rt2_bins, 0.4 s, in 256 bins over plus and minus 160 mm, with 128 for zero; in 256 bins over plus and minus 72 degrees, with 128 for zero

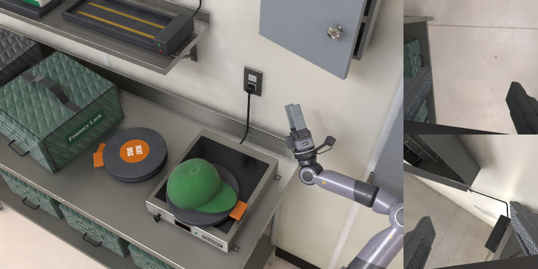R 425 -546 1328, 63 -36 69, 45 -55 -70, 94. L 376 251 1223, 0 0 -100, 0 100 0, 94. Camera 3 308 2297, 45 -47 -76, -77 -64 -5

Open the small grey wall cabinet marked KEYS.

0 79 91 151 130 110 105 0 128 128 128 128 128 128 0
